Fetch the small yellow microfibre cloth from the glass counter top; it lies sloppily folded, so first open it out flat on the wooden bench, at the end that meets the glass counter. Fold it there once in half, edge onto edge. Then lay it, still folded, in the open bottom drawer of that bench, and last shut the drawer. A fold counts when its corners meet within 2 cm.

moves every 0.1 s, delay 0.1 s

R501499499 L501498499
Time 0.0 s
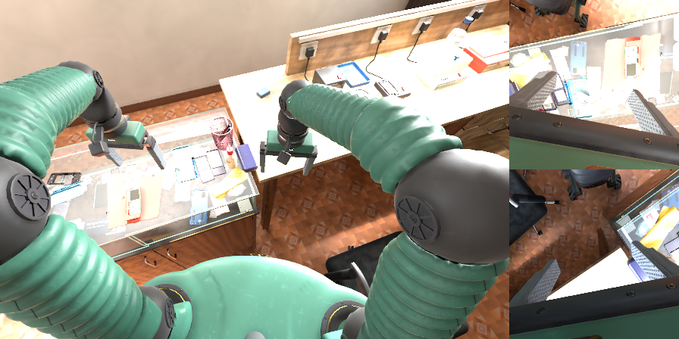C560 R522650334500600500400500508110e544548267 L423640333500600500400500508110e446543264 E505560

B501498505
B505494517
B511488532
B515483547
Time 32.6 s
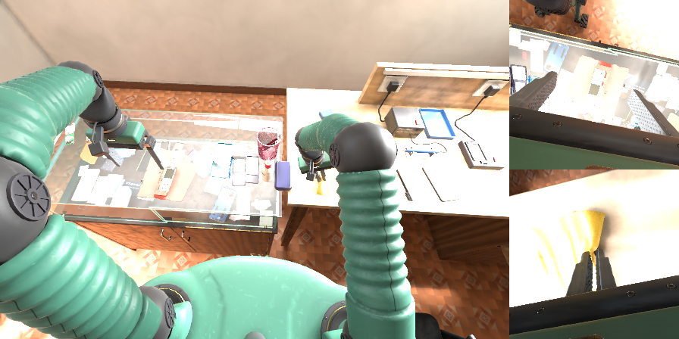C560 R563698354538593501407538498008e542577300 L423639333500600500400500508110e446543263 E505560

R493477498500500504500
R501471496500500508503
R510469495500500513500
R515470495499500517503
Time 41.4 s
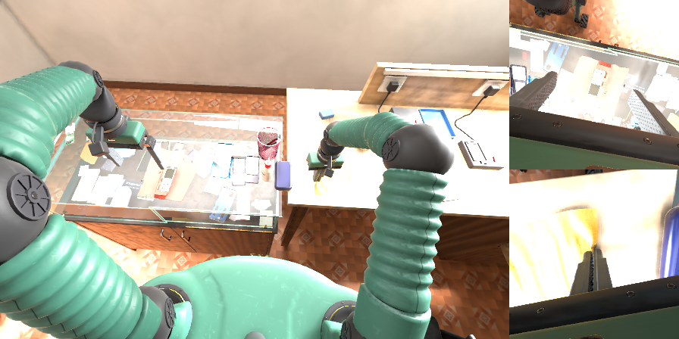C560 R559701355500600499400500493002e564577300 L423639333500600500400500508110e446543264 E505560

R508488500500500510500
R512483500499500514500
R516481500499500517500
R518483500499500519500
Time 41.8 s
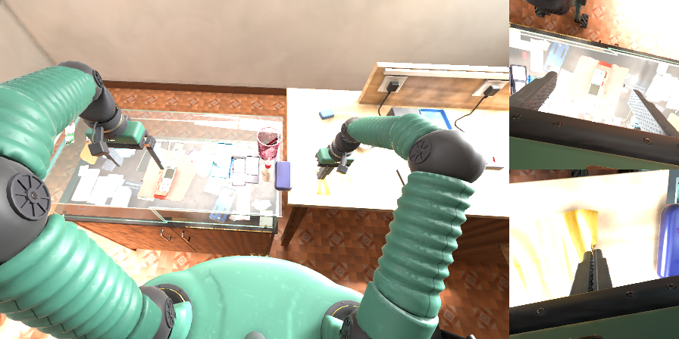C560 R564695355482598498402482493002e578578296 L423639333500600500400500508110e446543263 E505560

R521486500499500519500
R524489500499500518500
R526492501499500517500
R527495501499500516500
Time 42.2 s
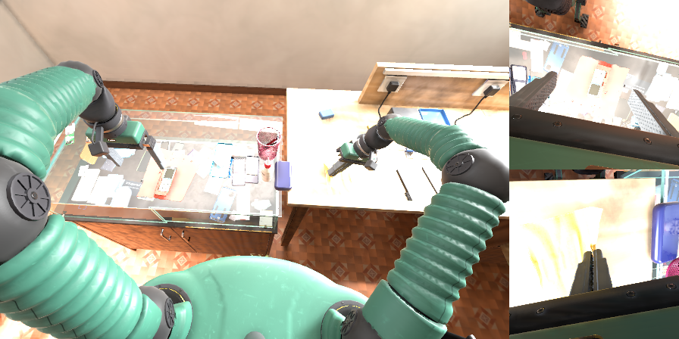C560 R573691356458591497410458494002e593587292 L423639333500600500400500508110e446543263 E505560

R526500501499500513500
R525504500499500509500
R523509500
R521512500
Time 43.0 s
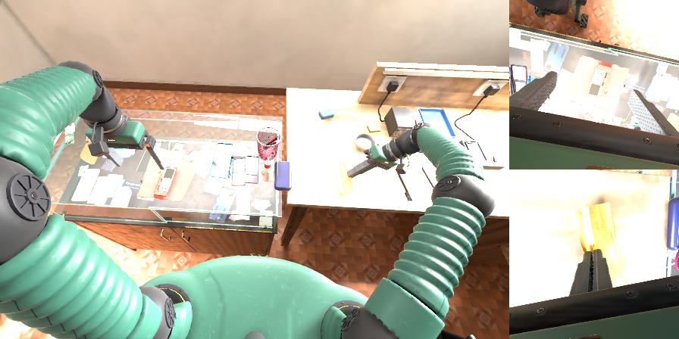C560 R591698357446584495416445494002e600608294 L423639333500600500400500508110e446543263 E505560

R503501499501500500500
hold
hold
hold
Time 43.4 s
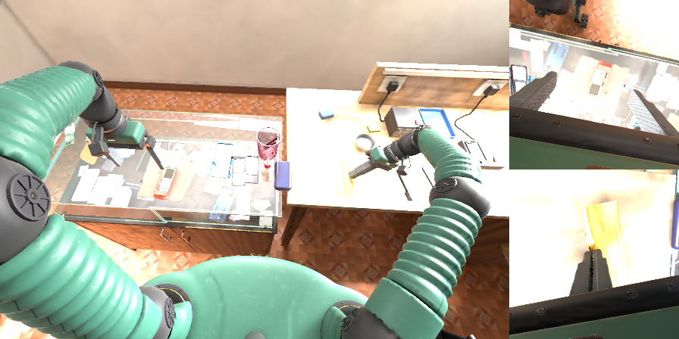C560 R592699357446584496416445494002e600609294 L423639333500600500400500508110e446543263 E505560

hold
hold
R498498499
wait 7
R498498499
R496498499
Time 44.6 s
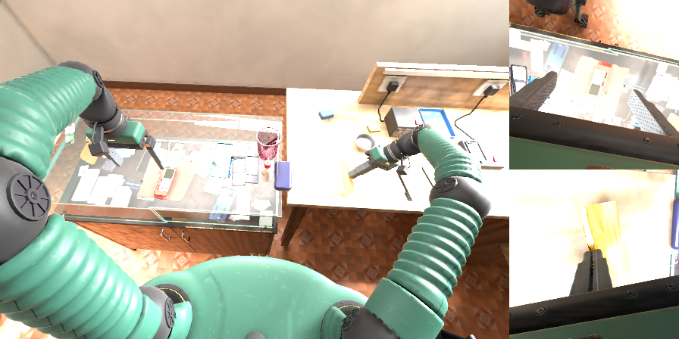C560 R591699357446584496416446494002e600609294 L423639333500600500400500508110e446543263 E505560

R494499498
R494499498500501500505
R495498498
R497498499500500500505
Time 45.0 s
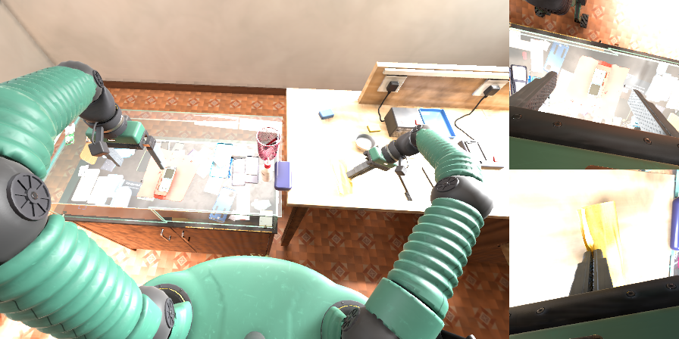C560 R589699357446584496416445495004e600607293 L423639333500600500400500508110e446543263 E505560

R500497499
R502495499
R506490499
R509486499
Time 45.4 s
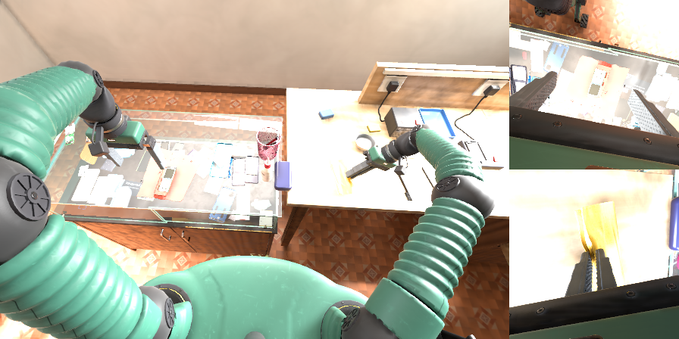C560 R590698357446584496416445494009e600607293 L423639333500600500400500508110e446543263 E505560

R510481499500500498500
R509478499500500496505
R503477498500500492500
R495479496501500488505
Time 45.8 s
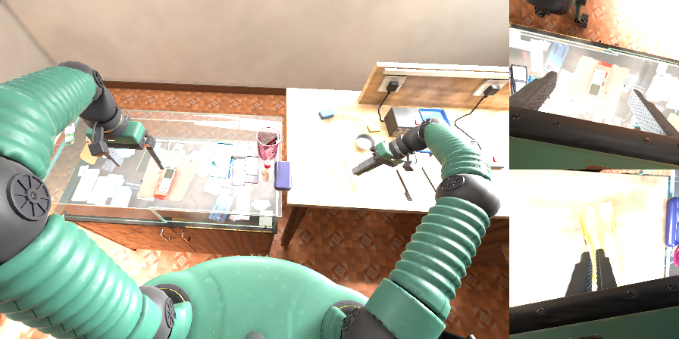C560 R594690357449586496414449495014e600600292 L423639333500600500400500508110e445543263 E505560

R487482494501500484500e485452491
R484483492501500482503
R483483492501500481500
R483483493501500481504
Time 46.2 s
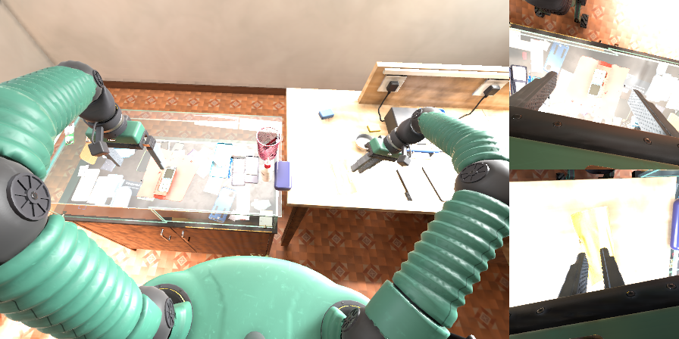C560 R590684355470595498405470494021e591579288 L423639333500600500400500508110e446543263 E505560

R484484493501499482500
R486485494501499483500
R489488495501500487500
R493492496500500492500
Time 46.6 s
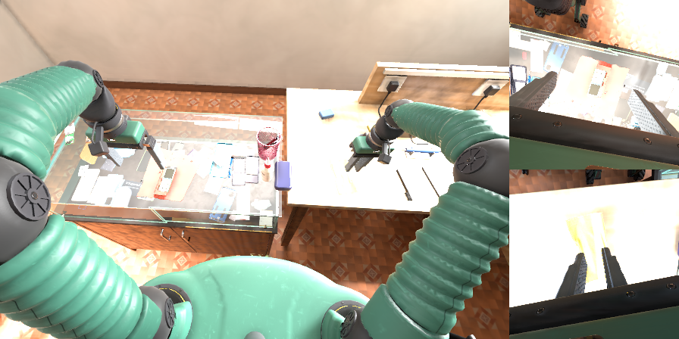C560 R584678353492600500401492493025e581569287 L423639333500600500400500508110e446543263 E505560

R497496498500500496500
hold
hold
hold
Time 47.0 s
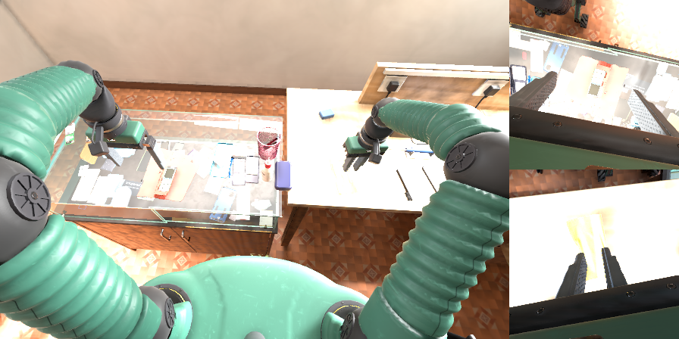C560 R583677352500600500400500493025e576566286 L423639333500600500400500508110e446543263 E505560

R500498498
R499502499
R497509501
R495521505
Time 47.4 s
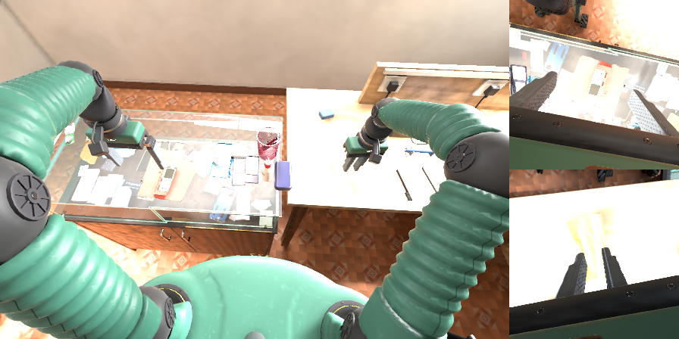C560 R582678352500600500400500493025e576567288 L423639333500600500400500508110e446543264 E505560

R492534508
R491540509500501500500
R493538507
R496530503
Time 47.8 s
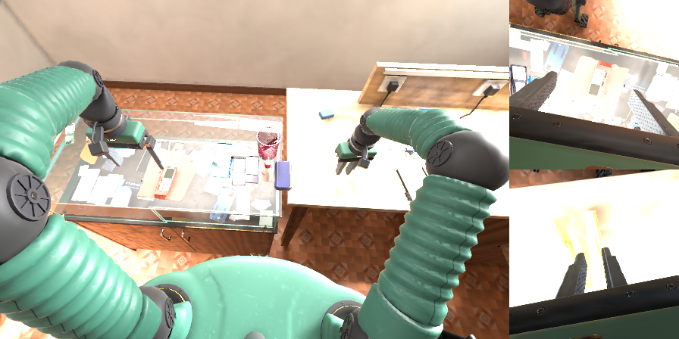C560 R580690355500600499400500494025e576574294 L423639333500600500400500508110e446543263 E505560

R498520501
R499511499
R500506498
hold
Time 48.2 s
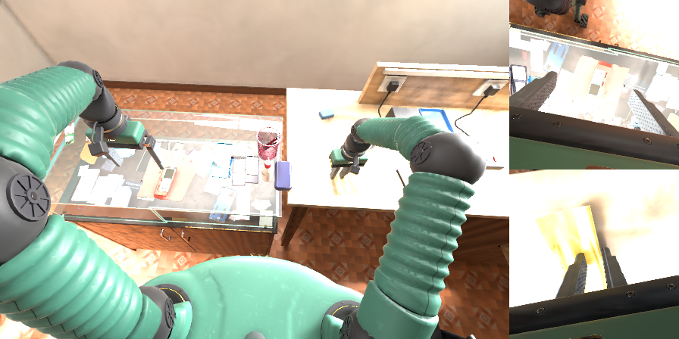C560 R578700356500600500400500494025e576580298 L423639333500600500400500508110e446543263 E505560

R500500499
hold
hold
R500500499500500500490
R500500499500500500490
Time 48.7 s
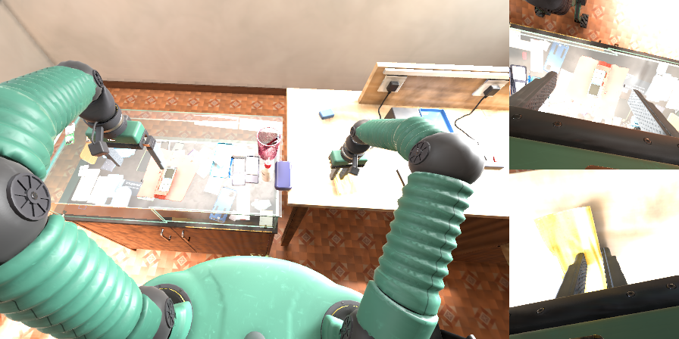C560 R579701357500600500400500494025e576580298 L423639333500600500400500508110e446543264 E505560

hold
hold
R499500499500500501492
hold
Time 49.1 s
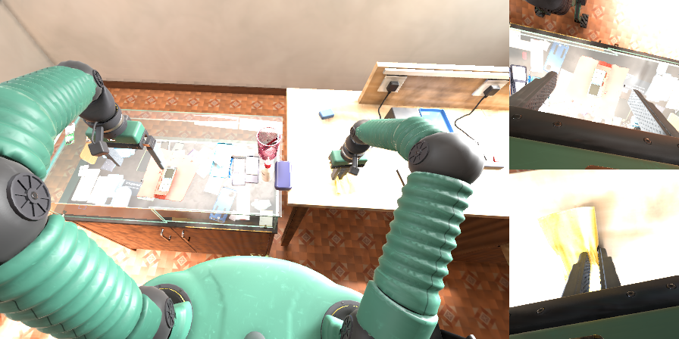C560 R579701357500600500400500494015e575580298 L423639333500600500400500508110e446543264 E505560

R500500499500500500503
hold
R500500499500500500495
hold
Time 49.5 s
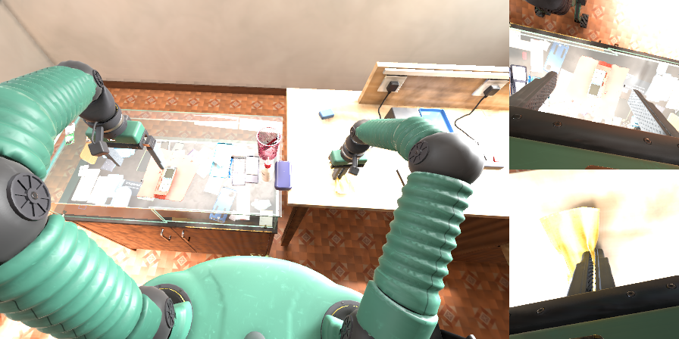C560 R579701357500600500400500494006e576580298 L423639333500600500400500508110e446543264 E505560

hold
hold
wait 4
R501495499
R503490499
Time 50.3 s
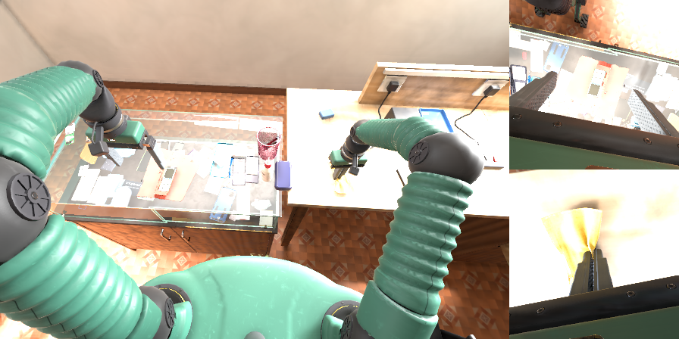C560 R579701357500600500400500495003e576580298 L423639333500600500400500508110e446543264 E505560

R506481499
R509473499
R509466499
R508462499
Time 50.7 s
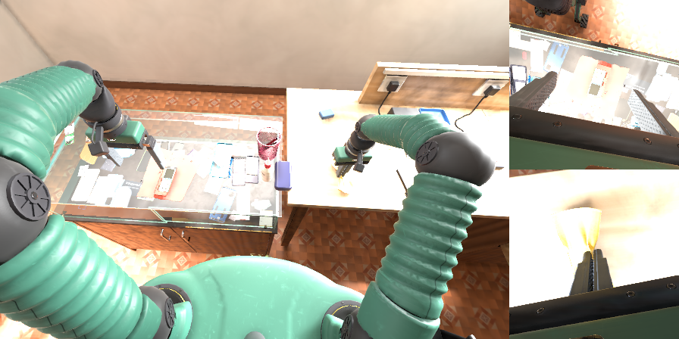C560 R581694356500600500400500494003e576576295 L423639333500600500400500508110e446543263 E505560

R505456499
R502452497
R497452490
R491454482499502501500
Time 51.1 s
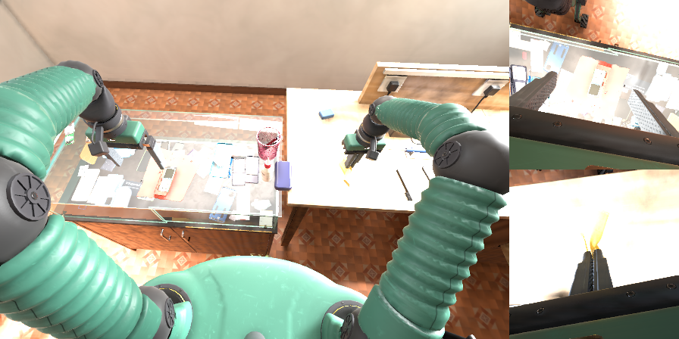C560 R583677356500600501400500494003e575568289 L423639333500600500400500508110e446543263 E505560

R484458473499503501500
R480462466499503500500e488471468
R478465462499504500500
R477466460499504500500
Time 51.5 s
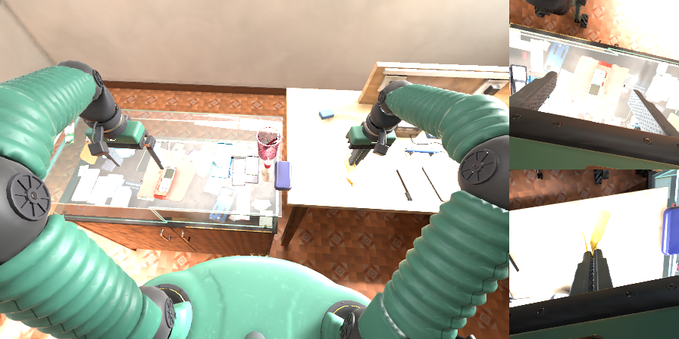C560 R578660347500600501400500498003e570556277 L423639333500600500400500508110e446543263 E505560

R477466460499504501500
R478466461499504501500
R478467462499504501500
R480470465499504501500
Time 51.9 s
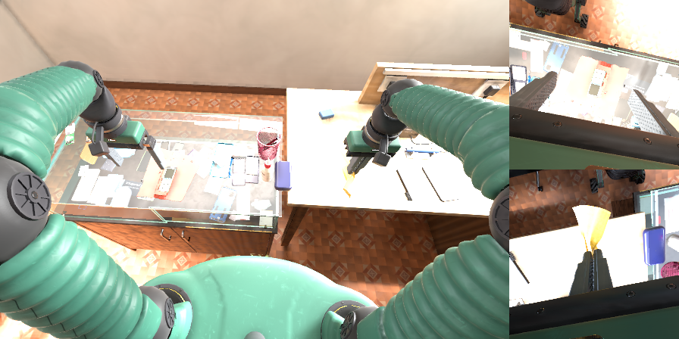C560 R568644329500600501400500504003e559543255 L423639333500600500400500508110e446544264 E505560

R485477473
R491485482498502500500
R496493491
hold
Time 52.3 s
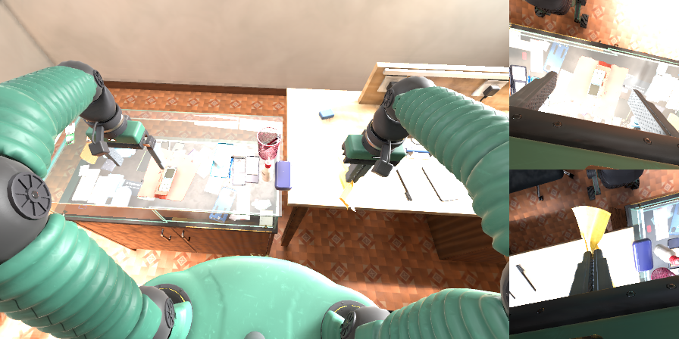C560 R562636320500600500400500508003e554541247 L423639334500600500400500508110e446544264 E505560

R501499499500500501500
R501499499
hold
hold
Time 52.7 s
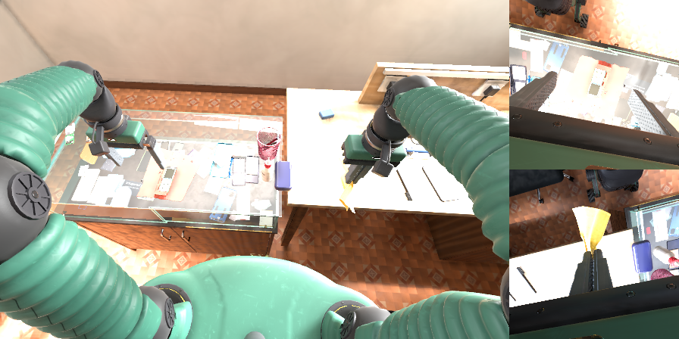C560 R562636320500600499400500508003e553541246 L423640334500600500400500508110e446544264 E505560

hold
hold
E499500
E488501
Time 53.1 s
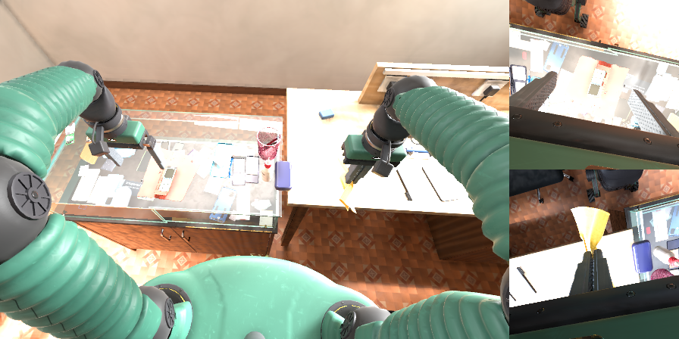C560 R562636320500600500400500508003e553541247 L423639334500600500400500508110e446544264 E505560

E465504
E435507
E403510
E376513
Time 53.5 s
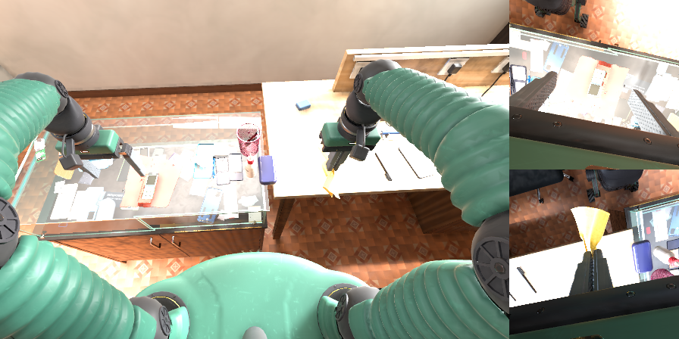C561 R541636332500600500401500485003e549541259 L402639314500600500401500485110e440543251 E491561

E357515
E345517
E343517
E349516
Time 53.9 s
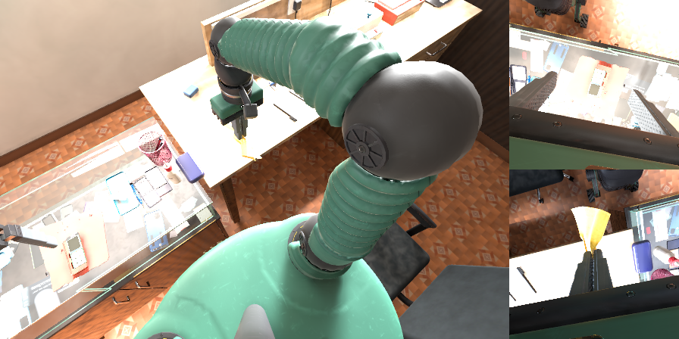C565 R482635339500600499424500435003e528540281 L374638250500600500424500435110e440542217 E459565

E365514
E389512
E419509
E452505
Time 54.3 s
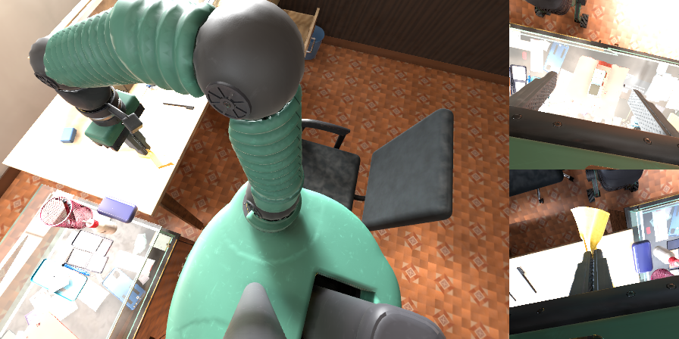C569 R425634310500600500476500403003e495539289 L388637175500600500475500403110e460541186 E424568

hold
hold
hold
hold
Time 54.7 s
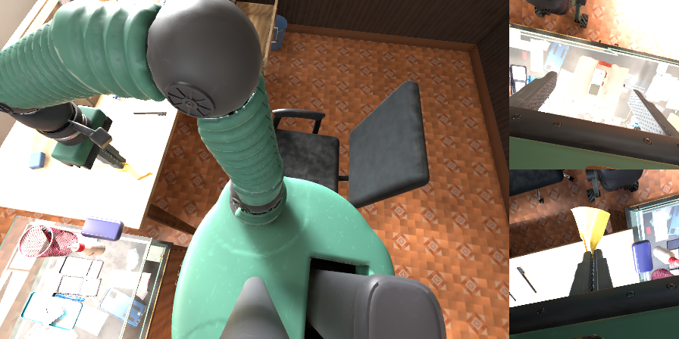C569 R419633304500600500483500401003e491539289 L393637167500600500483500401110e464541183 E420569

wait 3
B497500500
B491501500
B485502500
B479503500
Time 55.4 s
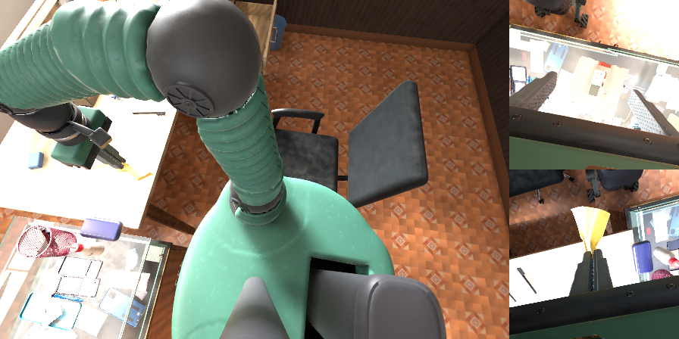C569 R420634304501600500483500401003e493539288 L393637167501600500483500401110e466541183 E420569

B472503500
B466504500
B461504501
B456505501
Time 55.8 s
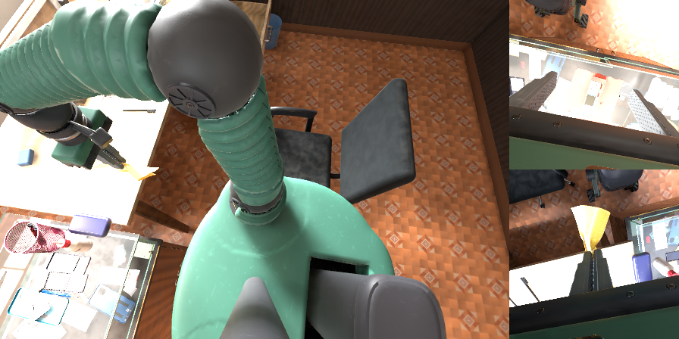C569 R420634304501600500483500401003e492539288 L393637167500600500483500401110e465541183 E420569

B450506500
B446506500
B442506501
B438507501
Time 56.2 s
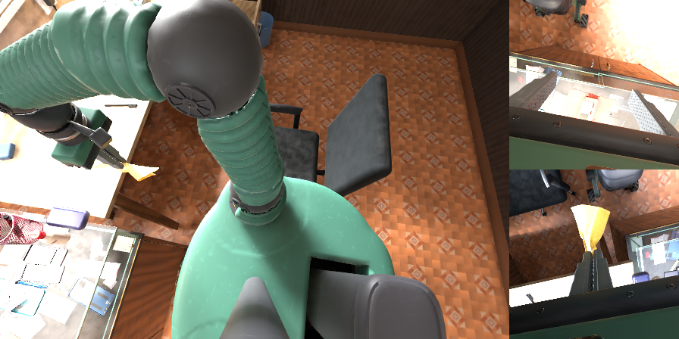C569 R420634304501600500483500401003e495539287 L393637167500600500483500401110e468541182 E420569

B435508500
B433508500
B430508501
B429508501
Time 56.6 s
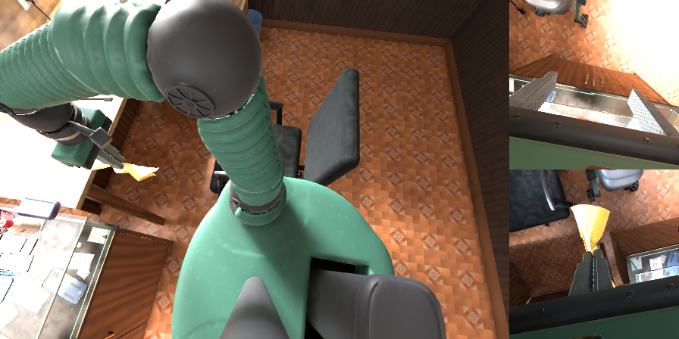C569 R419633304500600500483500401003e491539288 L393637167500600500483500401110e465541183 E420569

B428508501
B427509501
B427509500
B428508500
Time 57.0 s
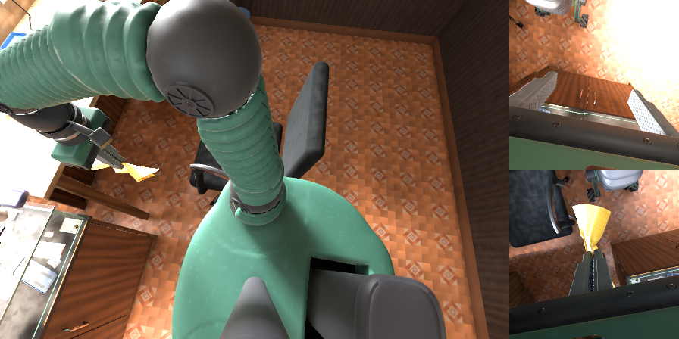C569 R419633304500600500483500401003e495539287 L393637167500600500483500401110e468541182 E420569

B430508501
B432508501
B434508501
B436507500
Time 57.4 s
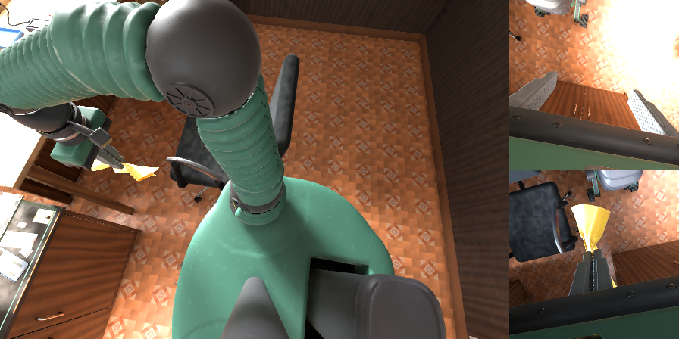C569 R419633304500600500483500401003e494539288 L393637167500600500483500401110e467541182 E420569

B440507500
B444506501
B448506501
B453505500
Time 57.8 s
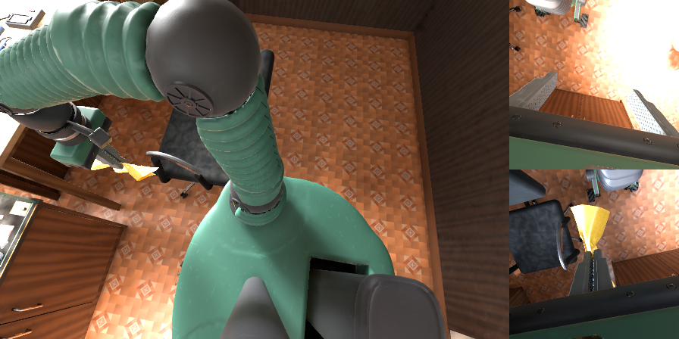C569 R419633304500600500483500401003e493539288 L392637167500600500483500401110e466541183 E420569

B459505500
B464504500
B469504500
B475503501
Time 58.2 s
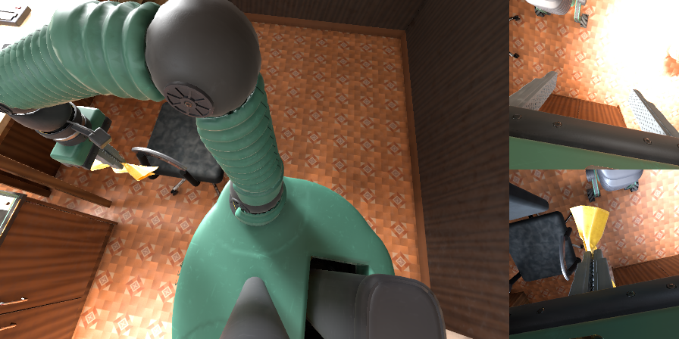C569 R419633304500600500483500401003e492539289 L392637167500600500483500401110e465541183 E420569

B482502501
B488501500
B494501500
B496498500
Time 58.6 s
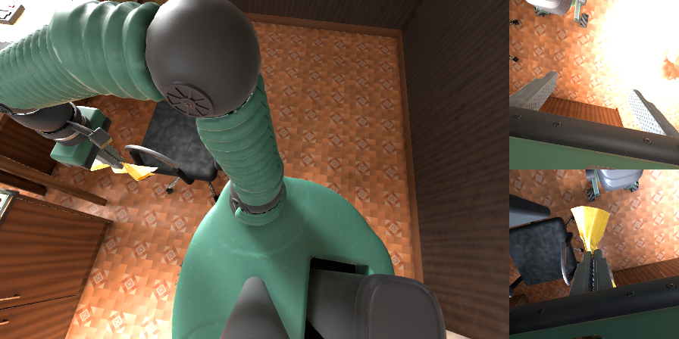C569 R419633304500600500483500401003e490539289 L392637167500600500483500401110e463541184 E420569

B494491500
B488482500
B481474500
B475467500
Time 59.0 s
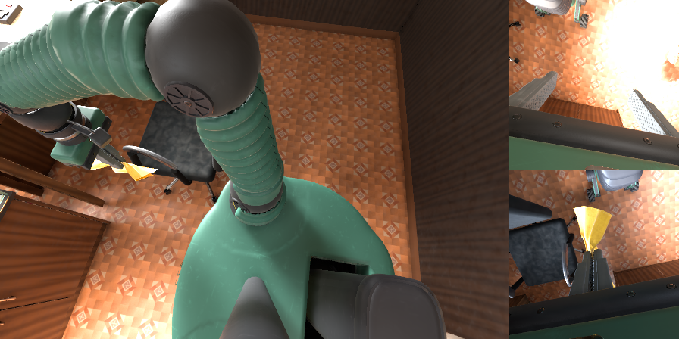C569 R420634305501600500483500401003e495539293 L394638168501600501483501401110e469541188 E420569

B471460499
B467455499
B463451500
B461448500
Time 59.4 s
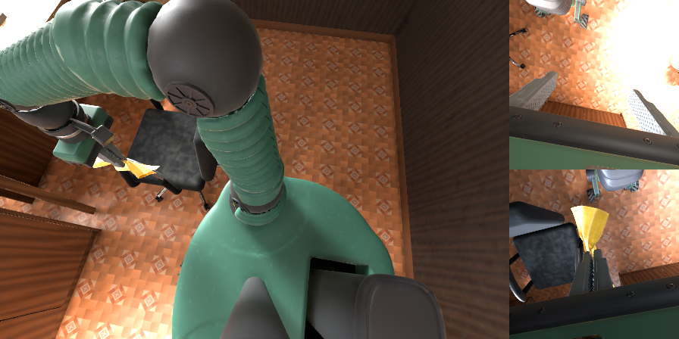C569 R420633305500600500483500401003e494539292 L393637168500600500483500401110e468541187 E420569

B460447500
B460447500
B460447500
B462449500
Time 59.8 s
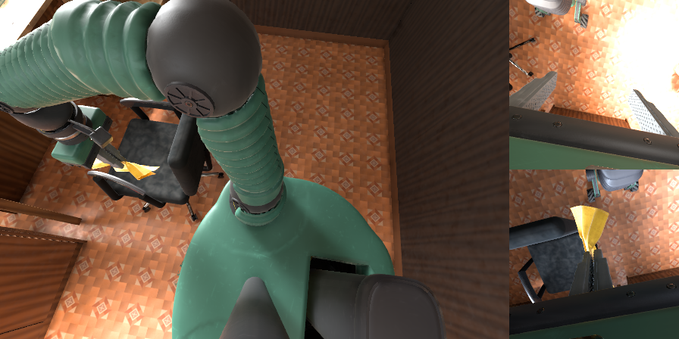C569 R419633304500600500483500401003e491539289 L393637167500600500483500401110e464541184 E420569

B465453499
B469458499
B473463500
B478470500
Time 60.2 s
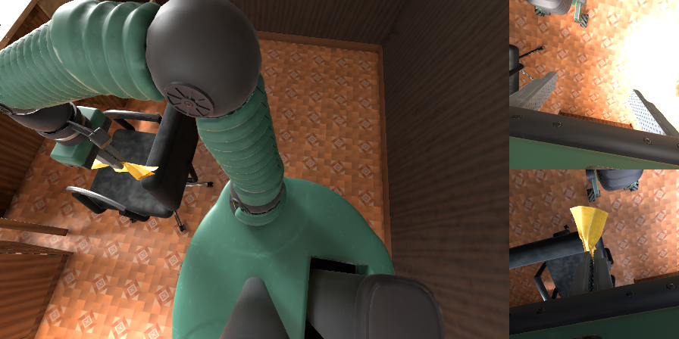C569 R419633303500600499483499401003e492539289 L392636166500600500483500401110e465541183 E420569

B483478500
B489487500
B496494500
B500496500
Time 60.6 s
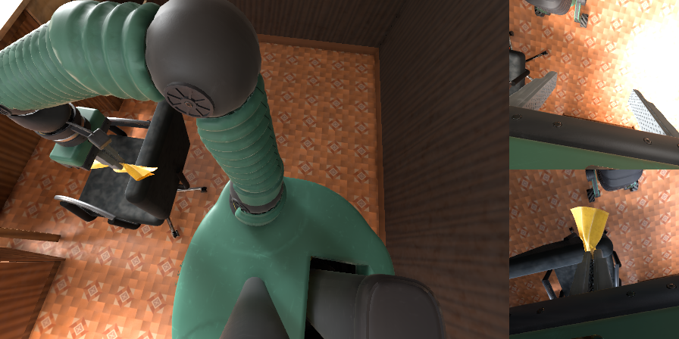C569 R418633303500600499483499401003e489539286 L392636165500600500483500401110e462541181 E420569

B501493500
B500487500
B500480500
B500474500
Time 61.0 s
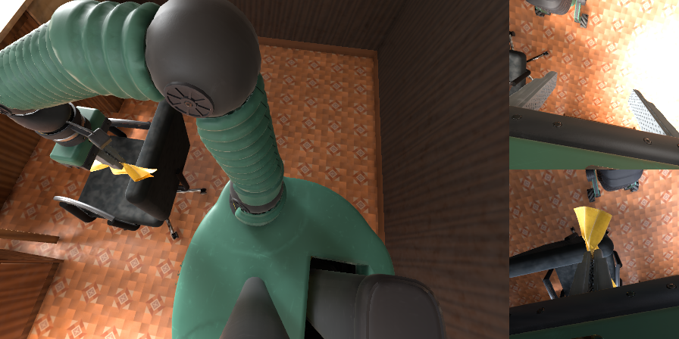C569 R419633305501600500483500401003e492539291 L393638168501600501483501401110e465541186 E420569

B500469500
B500464500
B500459500
B500455500
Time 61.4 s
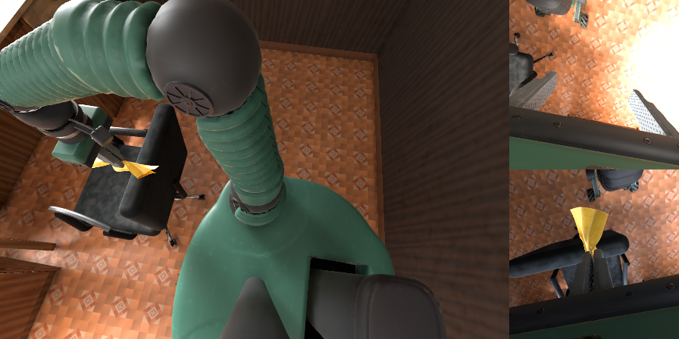C569 R419633305500600500483500401003e491539292 L393637168500600500483500401110e465541187 E420569

B500451499
B500447499
B500442500
B500438500
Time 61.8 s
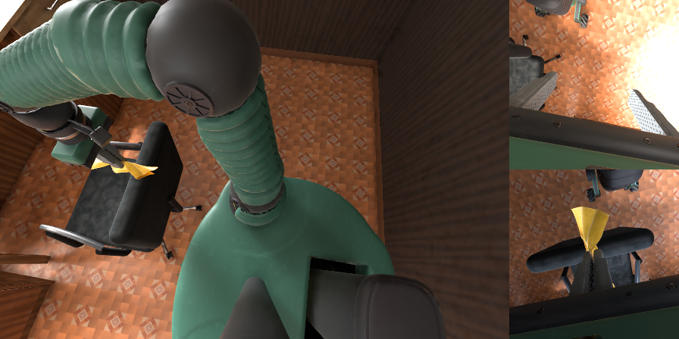C569 R419633305500600500483500401003e492539294 L393637168500600500483500401110e465541188 E420569

B500435500
B500433500
B500431499
B500429499
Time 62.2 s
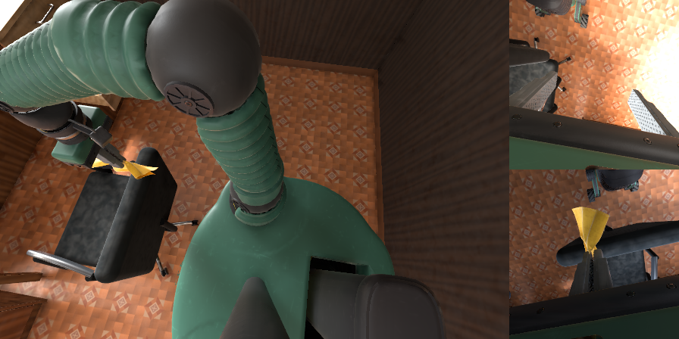C569 R419633305500600500483500401003e492539293 L393637168500600500483500401110e465541188 E420569

B500428500
B500427500
B500426500
B500426500
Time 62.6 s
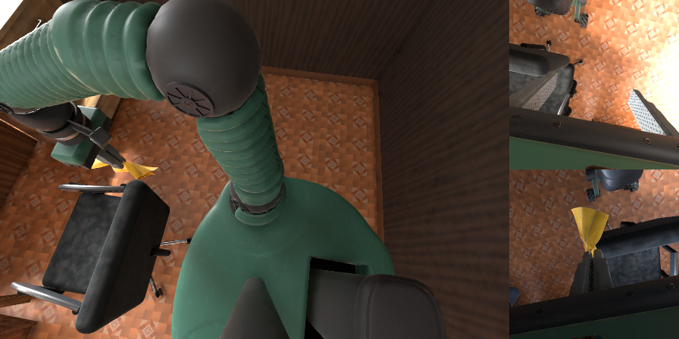C569 R419633304500600500483500401003e492539293 L393637167500600500483500401110e465541188 E420569

B500427499
B500428499
B500429500
B500431500
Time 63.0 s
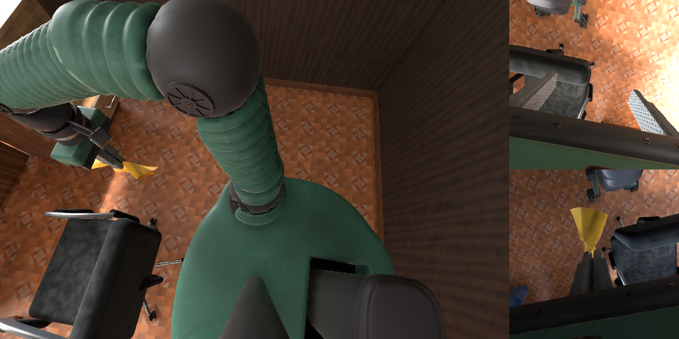C569 R419633304500600500483500401003e492539292 L393637167500600500483500401110e465541187 E420569

B500433499
B500436499
B500439500
B500443500
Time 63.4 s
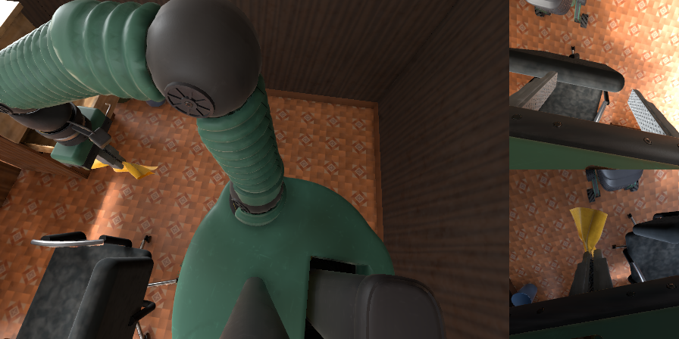C569 R419633304500600499483500401003e491539288 L393637167500600500483500401110e464541183 E420569

B500446500
B500450500
B500455500
B500460500
